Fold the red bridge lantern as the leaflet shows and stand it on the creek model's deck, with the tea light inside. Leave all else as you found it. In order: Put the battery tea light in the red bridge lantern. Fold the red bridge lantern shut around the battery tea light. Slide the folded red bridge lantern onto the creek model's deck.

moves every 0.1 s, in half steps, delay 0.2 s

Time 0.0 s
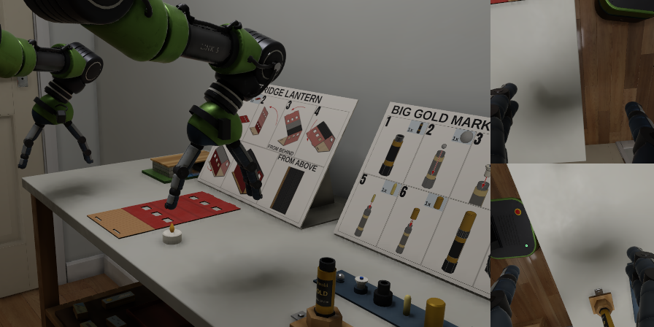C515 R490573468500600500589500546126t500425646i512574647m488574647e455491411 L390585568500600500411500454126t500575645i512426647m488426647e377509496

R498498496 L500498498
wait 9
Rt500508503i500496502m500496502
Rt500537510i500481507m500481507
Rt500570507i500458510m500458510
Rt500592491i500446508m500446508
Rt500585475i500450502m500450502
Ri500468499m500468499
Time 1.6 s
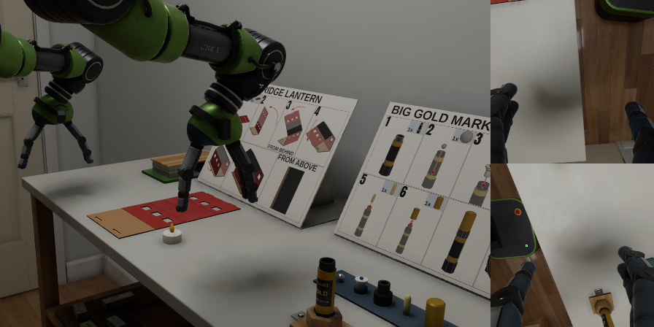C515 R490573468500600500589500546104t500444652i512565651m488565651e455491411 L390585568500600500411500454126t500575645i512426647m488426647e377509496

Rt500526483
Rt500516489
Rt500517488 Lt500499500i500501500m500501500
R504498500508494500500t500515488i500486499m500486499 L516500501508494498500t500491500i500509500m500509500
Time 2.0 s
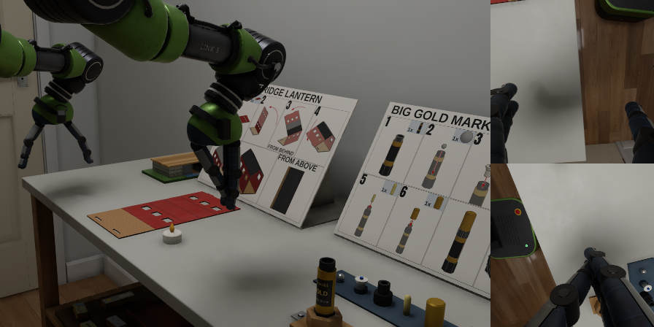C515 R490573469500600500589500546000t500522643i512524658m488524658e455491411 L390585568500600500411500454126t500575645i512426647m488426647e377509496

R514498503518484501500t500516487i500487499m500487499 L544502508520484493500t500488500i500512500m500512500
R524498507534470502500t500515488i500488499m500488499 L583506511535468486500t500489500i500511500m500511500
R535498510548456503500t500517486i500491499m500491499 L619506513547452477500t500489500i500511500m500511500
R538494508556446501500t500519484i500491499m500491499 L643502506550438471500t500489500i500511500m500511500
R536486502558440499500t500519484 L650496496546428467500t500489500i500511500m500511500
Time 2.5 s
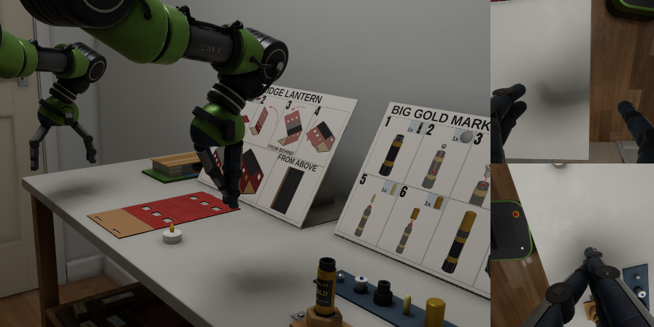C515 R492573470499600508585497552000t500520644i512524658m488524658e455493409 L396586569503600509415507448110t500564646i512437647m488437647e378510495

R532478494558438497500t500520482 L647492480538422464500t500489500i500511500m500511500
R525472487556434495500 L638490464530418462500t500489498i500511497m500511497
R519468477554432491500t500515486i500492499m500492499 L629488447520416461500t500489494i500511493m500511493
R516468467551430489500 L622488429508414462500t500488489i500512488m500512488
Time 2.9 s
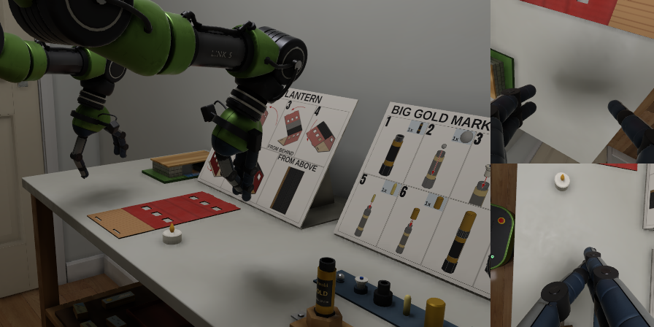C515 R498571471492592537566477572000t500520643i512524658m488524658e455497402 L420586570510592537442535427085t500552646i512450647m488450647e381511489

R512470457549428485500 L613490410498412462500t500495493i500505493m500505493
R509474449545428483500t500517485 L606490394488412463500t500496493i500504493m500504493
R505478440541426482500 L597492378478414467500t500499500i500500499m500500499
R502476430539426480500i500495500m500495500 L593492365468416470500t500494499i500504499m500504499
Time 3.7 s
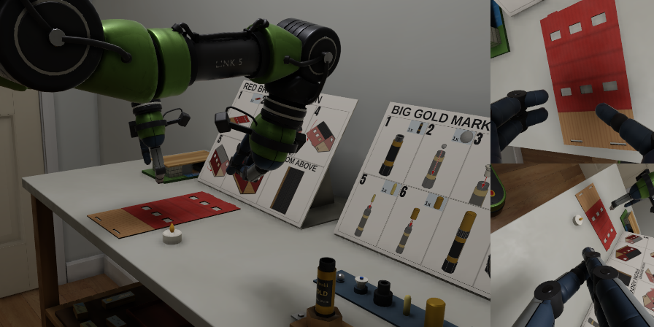C515 R501562459464570562499433575000t500518642i512521658m488521658e451507385 L453583543502592540534537414052t500535636i512465635m488465635e384515476

R483458407517438479500t500515486 L547482375455452490500t500499499i500501499m500501499
R486468423511450481500t500515486i500494499m500494499 L534484400464464494500t500497498i500502499m500502499
R491482446505466488500i500495500m500495500 L522488433474476495500t500502498i500498499m500498499
Rt500514487i500497500m500497500 L512494461
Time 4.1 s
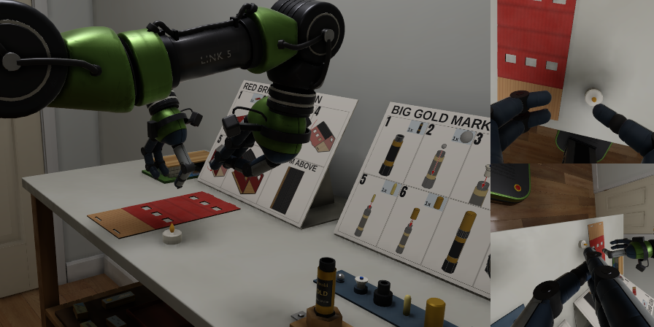C515 R498555441448568552458427553000t500519640i512523658m488523658e445511377 L465581515499599512570509429047t500532633i512468634m488468634e383516471

Ri500494500m500494500 Lt500505500
Ri500495500m500495500
Rt500513488i500496500m500496500
hold
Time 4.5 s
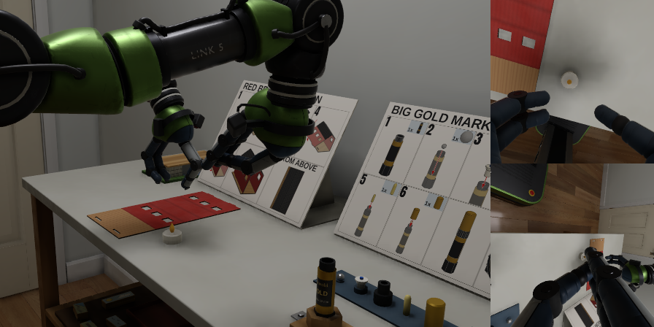C515 R497553435445570546447428545000t500520639i512524658m488524658e443513375 L468580506500600501577500436049t500534631i512467633m488467633e382516470

R498498498t500513488i500495500m500495500
Ri500496500m500496500
R498496498t500512489i500496500m500496500 L496496500
Rt500513489i500495500m500495500
Ri500496500m500496500
R496498498t500513490 L498498498
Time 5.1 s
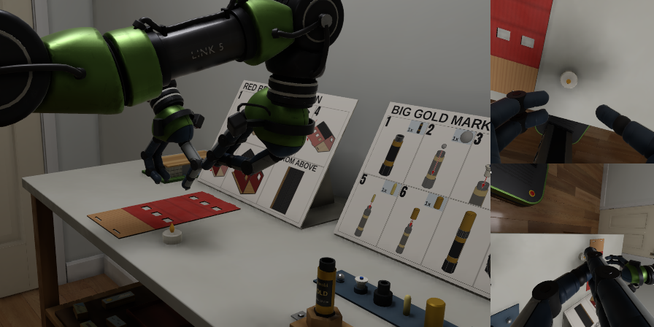C515 R497552435445570546447428545000t500520639i512524658m488524658e443513375 L468580506500600500577500436051t500535632i512467633m488467633e382516470

R496498498502500500500
Rt500513490i500495500m500495500
hold
R500500498t500512490 L498500498
R500510498t500512491i500497499m500497499e502510502 L498510498e504510502
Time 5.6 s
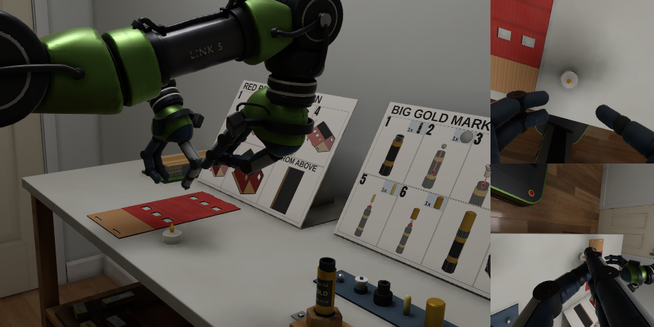C515 R496552435445569546447428544000t500520640i512524658m488524658e443513375 L468580506500600500577500436051t500535632i512467633m488467633e382516470

R498528498i500496499m500496499e502528502 L498526498e504528502
R498546498i500495498m500495498e502544502 L498546500e504544502
R498560498t500511492i500491498m500491498e502554502 L500558500e504552504
R498562500i500491498m500491498e502556502 L500562500e504554504
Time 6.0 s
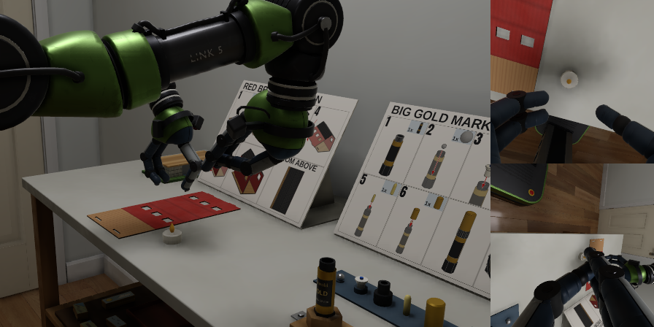C515 R497554435445569546446428544000t500521639i512524657m488524657e443514375 L468581506500600500577500436051t500535632i512467633m488467633e382517469

R498558500e502556502 L498556498e504554502
R498542498i500489498m500489498e502552502 L498542498e502552502
Ri500493499m500493499
Rt500510491i500489498m500489498
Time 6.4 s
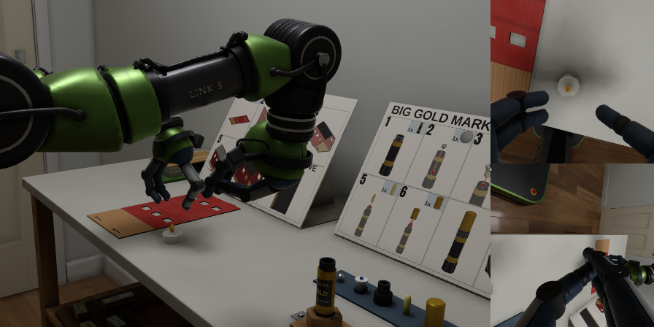C515 R496564435444569546447428544000t500522639i512522656m488522656e443523375 L468591506500600500577500436051t500535632i512467633m488467633e382526470

Ri500493500m500493500
Ri500489498m500489498
Ri500493500m500493500
Ri500492499m500492499
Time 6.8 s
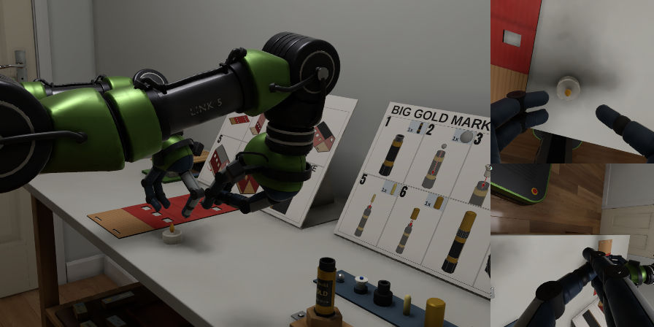C515 R496567434445569546447428544000t500522639i512522656m488522656e443527375 L468594506500600500577500436051t500535632i512467633m488467633e382531469

Ri500492499m500492499 L498500500
Ri500492499m500492499 L496512502
Ri500493499m500493499 L492528504
Rt500511491 L490546507
Ri500493498m500493498 L490558507500498500500
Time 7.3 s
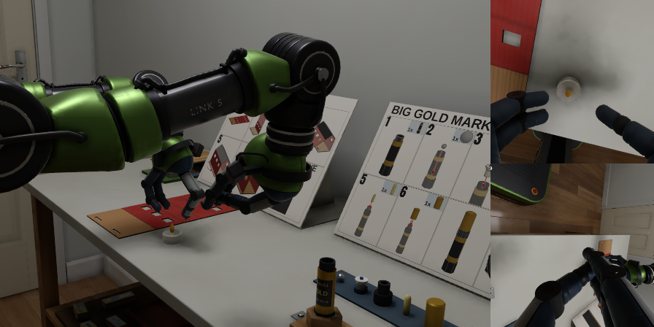C515 R496567434445569546447428544000t500521639i512522657m488522657e443527375 L468595506500600500577500436051t500535632i512467633m488467633e382531470

Rt500511492 L494560504
Ri500492498m500492498 L496554500
Ri500490498m500490498 L498544498500500500500
Rt500510492i500493499m500493499 L498532498
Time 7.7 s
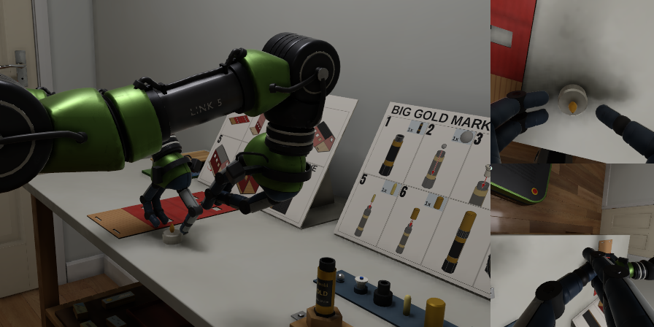C515 R496567434445569546447428544000t500522639i512522656m488522656e443527375 L467603508500600500577500437051t500535632i512467633m488467633e383530470

L498520498
Rt500510491i500494500m500494500 L498510498
Ri500493500m500493500
hold
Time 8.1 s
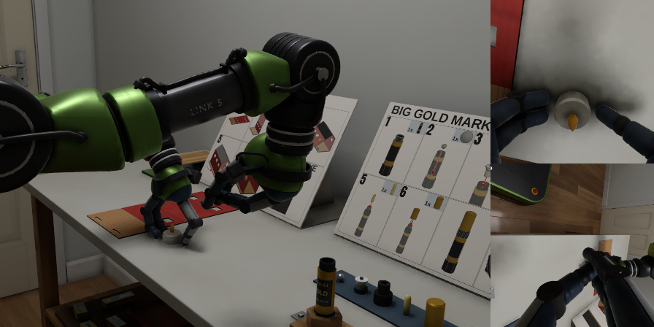C515 R496567434445569546447428544000t500523639i512522656m488522656e443527375 L467609507500600500577500437050t500534631i512467633m488467633e384530471

Ri500491499m500491499
Ri500492499m500492499 Lt500494498i500506498m500506498
Lt500488498i500512498m500512498
Rt500510492i500493498m500493498
Lt500497499i500502499m500502499
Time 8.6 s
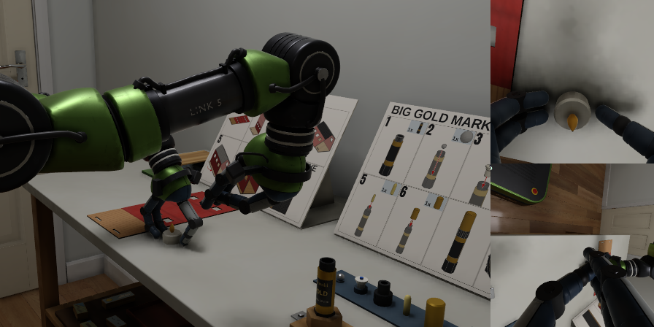C515 R496567434445569546447428544000t500522639i512523657m488523657e443527375 L467609507501600500577499437049t500534631i512467632m488467632e384530471

Lt500495498i500503498m500503498
Rt500510492 Lt500495498i500504498m500504498
hold
Ri500493500m500493500
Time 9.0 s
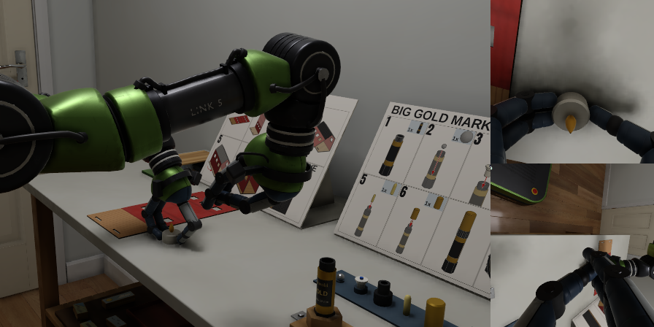C515 R496567434445569546447428544000t500523639i512522656m488522656e443527375 L467610507500600500577500437032t500525629i512475630m488475630e384530471

Rt500510492 Lt500496499
hold
Ri500491499m500491499 Lm500504499
Ri500492499m500492499
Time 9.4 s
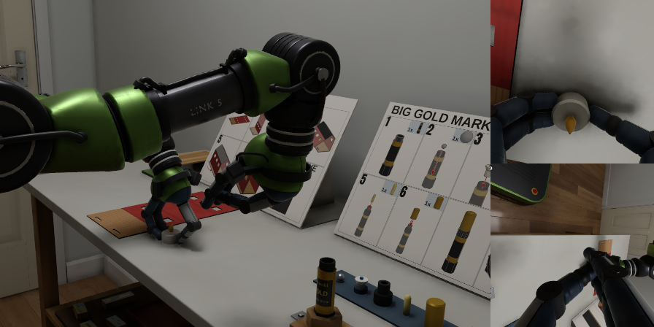C515 R496567434445569546447428544000t500522639i512523657m488523657e443527375 L466610507500600500577500437030t500523628i512476630m488476630e384530471

Rt500510492
Ri500493498m500493498 L498484498
L498462498
Ri500493498m500493498 L503440478
Ri500490498m500490498 L509430447
Ri500489498m500489498 L515438415
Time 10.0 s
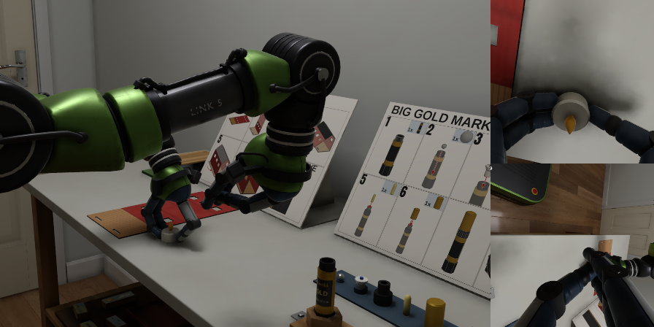C515 R496567434445569546447428544000t500523639i512522656m488522656e443527375 L466608507500600500577500437029t500523628i512476630m488476630e384530471

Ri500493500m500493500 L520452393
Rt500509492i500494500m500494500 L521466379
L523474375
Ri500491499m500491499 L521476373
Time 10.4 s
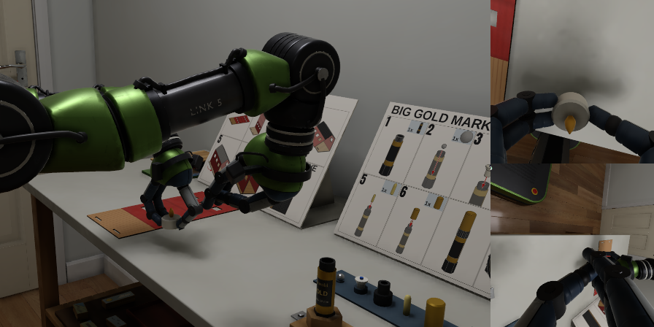C515 R496567434445569546447428544000t500523639i512522656m488522656e443527375 L468599499500600500577500437029t500523628i512476630m488476630e379531466

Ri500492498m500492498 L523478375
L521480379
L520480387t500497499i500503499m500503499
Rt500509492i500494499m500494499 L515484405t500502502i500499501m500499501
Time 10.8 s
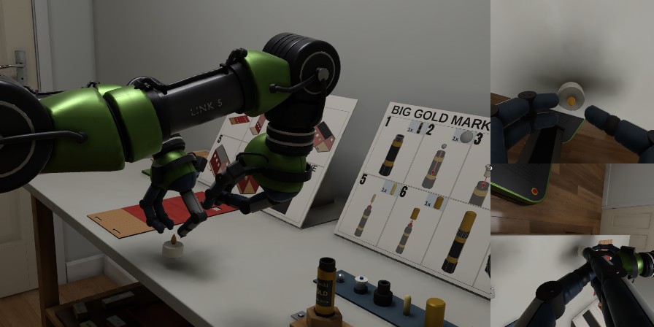C515 R496567434445569546447428544000t500522639i512522657m488522657e443527375 L472594476500600501577501437025t500521628i512479629m488479630e376532461

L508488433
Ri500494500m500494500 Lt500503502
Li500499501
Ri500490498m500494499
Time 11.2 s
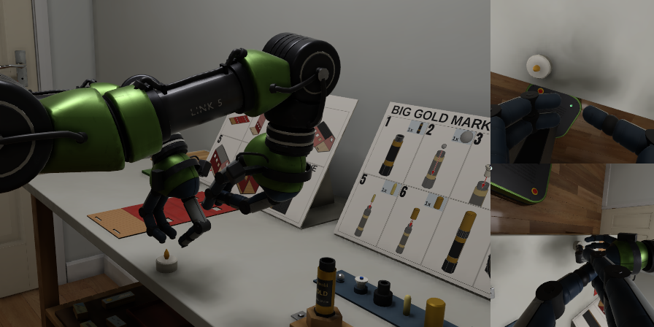C515 R496567434445569546447428544000t500523638i512522656m488522656e443527375 L475591460500600501577501437024t500521628i512480630m488480630e375533459

Ri500492498m500492498
Rm500494498 L494502508t500508500i500492500m500492500
Rt500509493i500495499 L487508527t500513503i500488503m500487503
Rt500509493m500495499 L479514551
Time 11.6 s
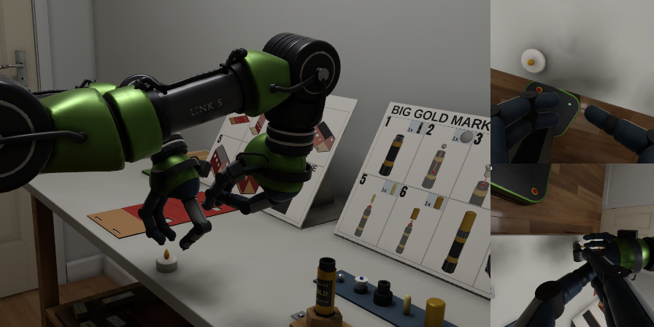C515 R496567434445569546447428544000t500522639i512521656m488521656e443527375 L475591458500600500577500437026t500522629i512479631m488479630e375533458

L468522578t500507502i500493502
Rm500494500 L465526588
Ri500494499 L468524578
Rm500494500 L475516555
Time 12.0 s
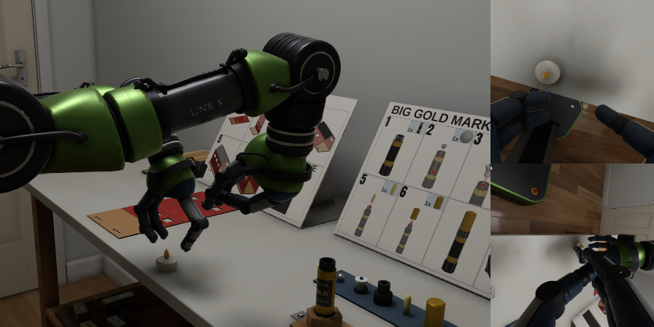C515 R496567434445569546447428544000t500523638i512521656m488521656e443527375 L472594467500600500577500437050t500534632i512467633m488467633e374533459

Rm500490498
Rt500508494m500494499
Rm500491498
Rm500494499
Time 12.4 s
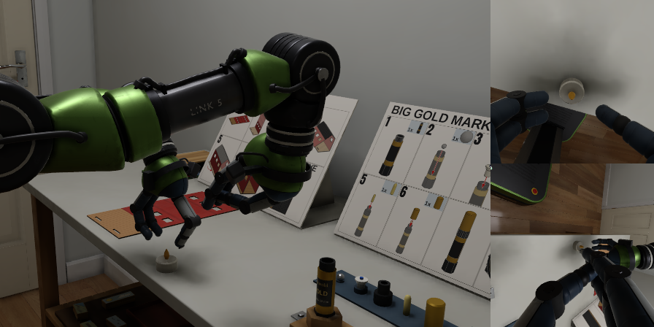C515 R496567434445569546447428544000t500523639i512521656m488522657e443527375 L468596476500600500577500437051t500535632i512466633m488466633e373533460

Ri500494500m500491497
Rm500495499 L498502500
Ri500494500 L498516500
Rm500495500 L498536500
Ri500492499m500494500 L498554500
Ri500493498m500494500 L498562500
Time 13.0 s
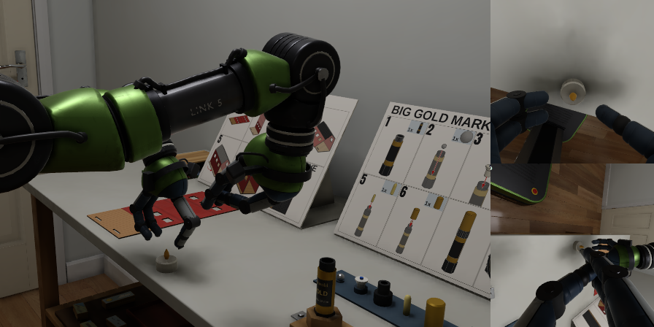C515 R496567434445569546447428544000t500523639i512522657m488521656e443527375 L468597476500600500577500437051t500535632i512466633m488466633e373533460

Rm500494500 L500556498
Rt500508494i500492498m500491499 L500544498
Ri500494499m500492499 L498526498
Rm500493499
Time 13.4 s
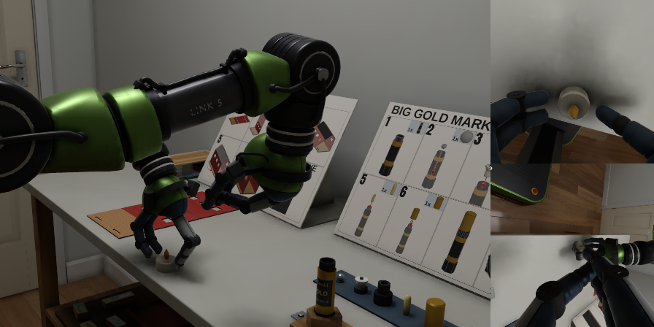C515 R496567434445569546447428544000t500523639i512521656m488522657e443527375 L468606476500600500577500437051t500535632i512466633m488466633e374533461

Ri500495500
Rt500509495m500493498
Ri500494500
Rm500492498 Lt500493499i500507498m500507498
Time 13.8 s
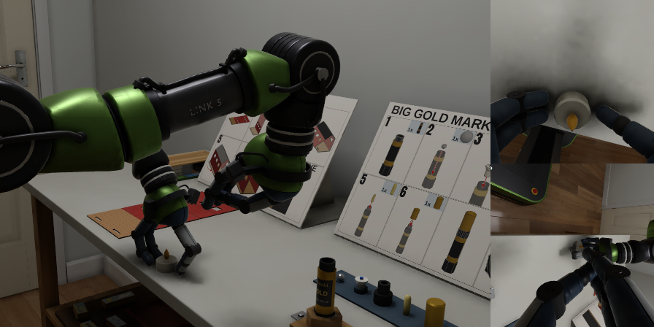C515 R496567434445569546447428544000t500523639i512521656m488522657e443527375 L469609476500600500577500437051t500534631i512467633m488466633e375532461

Rt500507494i500491499m500493499 Lt500488498i500512498m500512498
Ri500492499m500493499
Lt500497499i500502499m500502499
Rm500493500 Lt500496498i500503498m500503498
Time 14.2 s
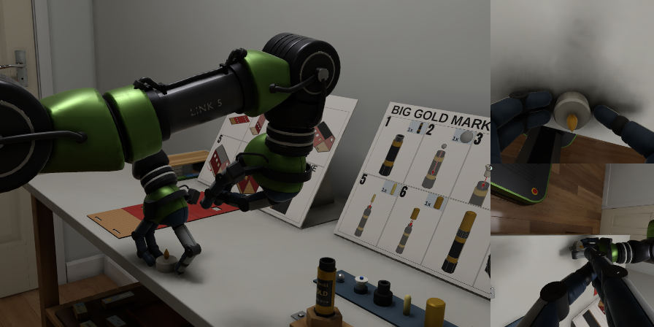C515 R496567434445569546447428544000t500524640i512524657m488522656e443527375 L469609476500600500577500437046t500532631i512469632m488469632e375533461

Lt500495498i500504498m500504498
Ri500492498 Lt500494497i500505498m500505498
Rt500508495m500492499 Lt500495498
Ri500492498m500493499
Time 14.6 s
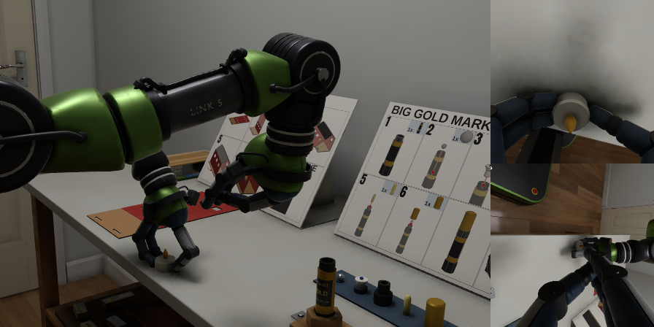C515 R496567434445569546447428544000t500523639i512523657m488523657e443527375 L468610476500600500577500437030t500524629i512476630m488476630e375533461

Ri500494499
Rm500493498
Rt500507495i500493500m500492498
Ri500489499m500491498 L500496500
Ri500489499m500489498 L498478500
Rt500506494i500491500m500489498 L500454498
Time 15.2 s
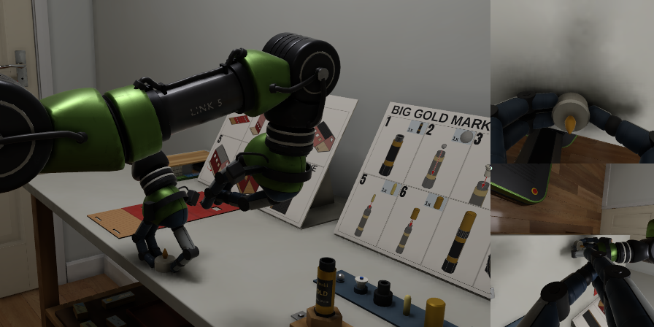C515 R496567434445569546447428544000t500524640i512523657m488523656e443527375 L468610476500600500577500437029t500523628i512477630m488477630e375533461

Ri500492500m500493500 L507424488
Ri500492500 L521406473
L537414454500502500500
Ri500492499m500492500 L551434439
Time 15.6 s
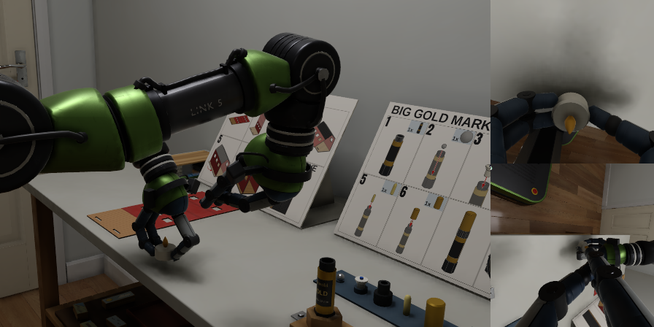C515 R496567434445569546447428544000t500523640i512525658m488522657e443527375 L469602475500600500577500437029t500523628i512477630m488477630e374533460

Rt500509494i500492498m500494500 L551458439
Ri500491498 L543474448
Rt500510494i500491497m500497500 L528486464
Rt500510494m500495499
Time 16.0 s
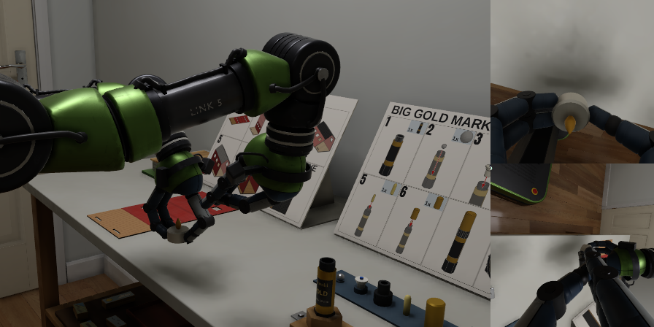C515 R496567434445569546447428544000t500521641i512524658m488523658e443527375 L475592468500600500577500436029t500523628i512477630m488477630e377532460

hold
Ri500497499m500494500
Ri500495499
Ri500497500
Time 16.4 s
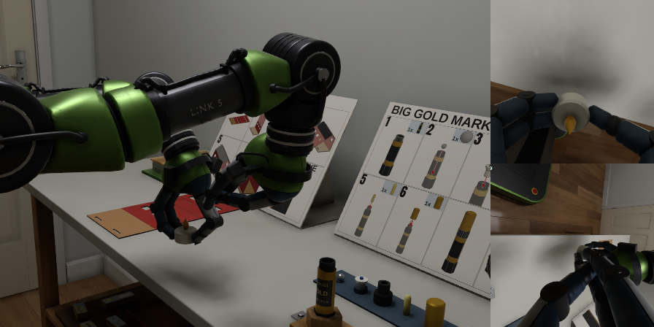C515 R496567434445569546447428544000t500523641i512521656m488526658e443527375 L479591463500600500577500436029t500523628i512477630m488477630e380532460

Ri500494500m500494500 B500502500
Ri500496500 B499507498
Ri500494500m500494499 B499516495
Rt500507495i500495500m500493499 B498526493
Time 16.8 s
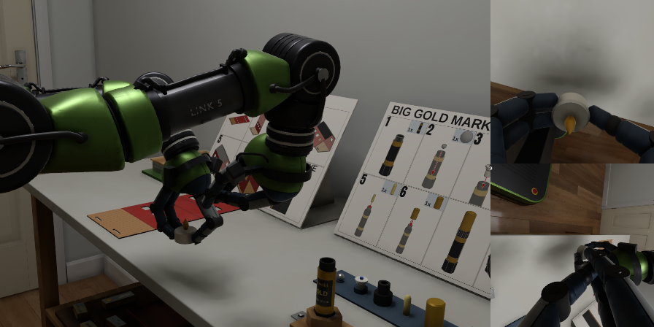C515 R496567435445569546447428544000t500524640i512523657m488527658e443527375 L479591463500600500577500436029t500523628i512477630m488477630e380532460

Rm500494498 B497536490
Rt500508495i500496500m500493498 B496544488
Rm500495498 B496550486
Rm500491498 B496556485
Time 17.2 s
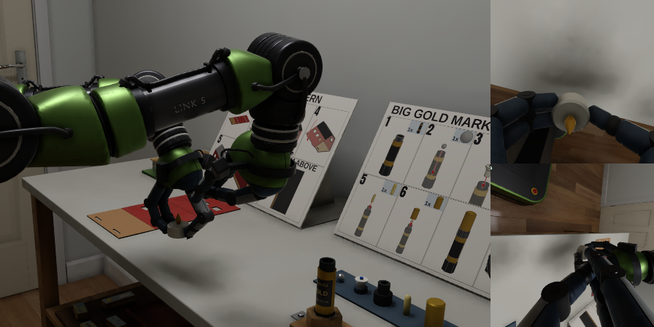C515 R491567442446569548448428545000t500524641i512524658m488525658e437527382 L474591471500600500575500434029t500523628i512477630m488477630e376532468

Rt500506496i500494500 B496562483
Ri500494500m500488498 B495566482
Ri500494500m500492499 B495568481
Rt500506496m500492499 B495569481
